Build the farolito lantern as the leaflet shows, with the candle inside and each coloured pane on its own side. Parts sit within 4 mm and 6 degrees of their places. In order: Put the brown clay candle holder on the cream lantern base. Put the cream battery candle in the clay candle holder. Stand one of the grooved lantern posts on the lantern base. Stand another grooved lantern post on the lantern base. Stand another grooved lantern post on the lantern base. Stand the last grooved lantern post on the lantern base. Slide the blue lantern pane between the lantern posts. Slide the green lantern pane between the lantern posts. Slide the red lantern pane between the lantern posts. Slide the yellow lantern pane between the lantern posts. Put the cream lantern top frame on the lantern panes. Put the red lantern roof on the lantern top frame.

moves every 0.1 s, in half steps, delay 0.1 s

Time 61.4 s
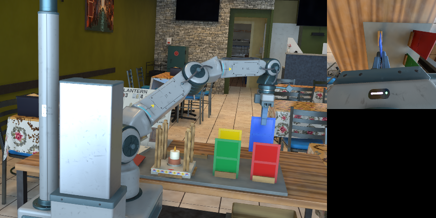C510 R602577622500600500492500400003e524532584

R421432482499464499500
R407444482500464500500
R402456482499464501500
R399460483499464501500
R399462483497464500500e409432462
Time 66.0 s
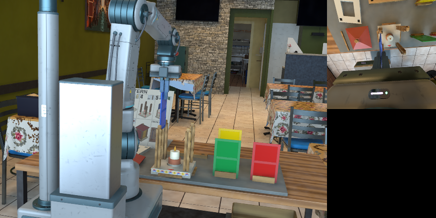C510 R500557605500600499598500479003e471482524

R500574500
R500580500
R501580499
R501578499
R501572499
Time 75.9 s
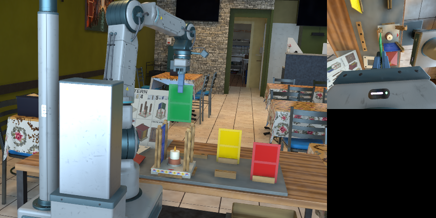C510 R516550615500600499479499402003e467484543

R500512500
R499512501
R500512500
R500512500
hold
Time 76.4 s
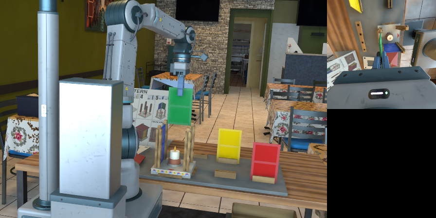C510 R516553615500600499479499402003e466484544

R500502500
hold
hold
R501522499
R500544497
R499564499
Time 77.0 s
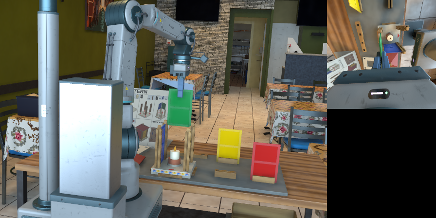C510 R516556615500600499479499402003e466484545

R500574500501502499500
R500580500
R501580499
R500576500
R500572500
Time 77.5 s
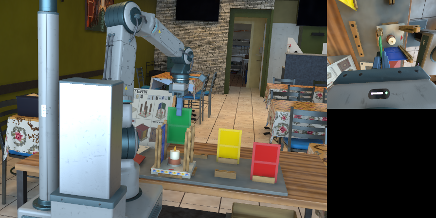C510 R516575615500600499478500402003e465486550

R500556500
R500540500
R501526499
R500520500
R500512500
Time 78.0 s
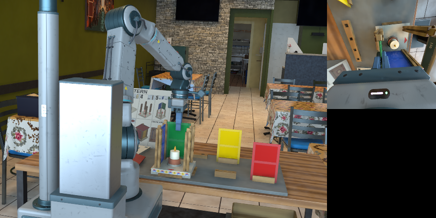C510 R516588615500600500478500402003e465488557

hold
hold
hold
R500498500500500500521
hold
hold
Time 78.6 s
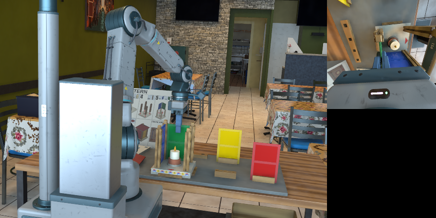C510 R516590615500600500478500402004e465488558

hold
R500490500
R500468500
R504444498
R511428494
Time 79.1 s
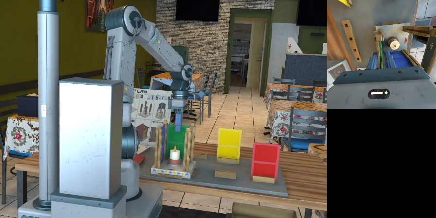C510 R516587615500600500478500402024e465488556

R532432486
R559452475
R581478466
R598500460e520512535
R603514456500500500506
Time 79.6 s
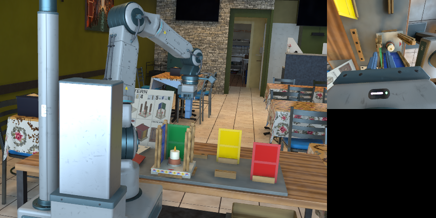C510 R527573610500600500478500402024e468486552

R606518456
R606518456
R606518454
R604518455
R604516455
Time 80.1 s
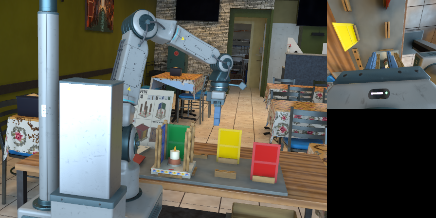C510 R554577599500600500478500402030e479491563

R604516455
R603518456
R600518457
R598516460
R582512464
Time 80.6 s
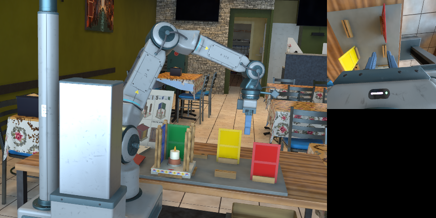C510 R581582587500600500478500402030e498501571

R563510474
R539506484
R519504491
R508500497
hold
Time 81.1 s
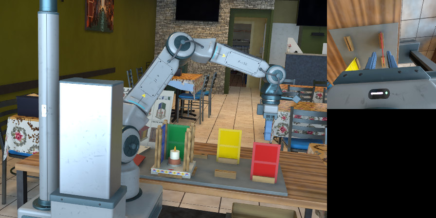C510 R596584581500600500478500402030e510507571

hold
hold
R500518500e502506510
R500536500e503512514
R500546500
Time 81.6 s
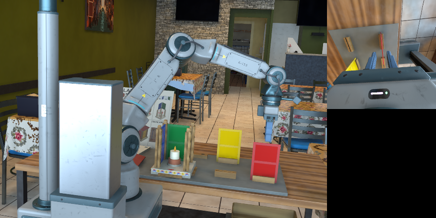C510 R596586581500600500478500402030e510508572

R499542499
R499534499
R500528500
hold
R500504500
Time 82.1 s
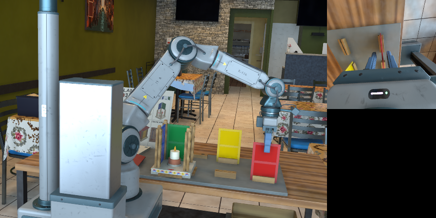C510 R596596581500600500478500402030e512511574

hold
R500500500500500500470
hold
hold
hold
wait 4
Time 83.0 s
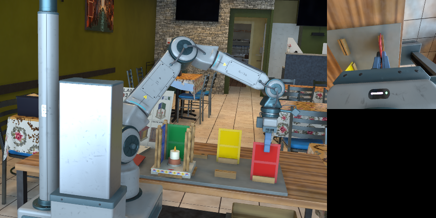C510 R596596581500600500478500402003e512511574

R500490500
R500470500
R500448500
R499432499
R489418500
R475404501
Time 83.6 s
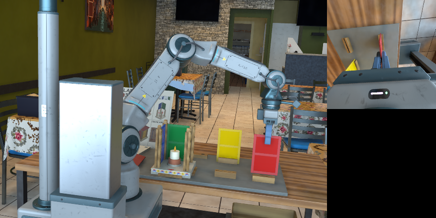C510 R596586581500600500478500402003e510508572

R451404503
R427416506
R408432508
R397444508e411448458
R394450508e412452448
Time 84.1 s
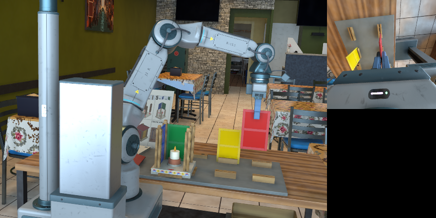C510 R582564582500600500478500402003e496496564

R393454510
R391454508
R393454507
R393452507
R393452510
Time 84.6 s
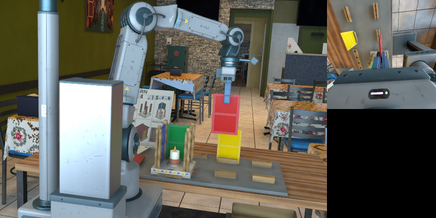C510 R554552584501600500478500402003e476485545

R391452508
R391452508
R393456510
R396462510
R408484508
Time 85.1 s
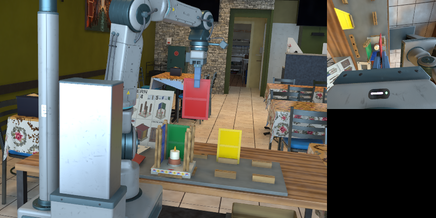C510 R527540586501600500478500402003e473483516

R428514507
R454540506
R476550502
R492540500501500501500
R499522501
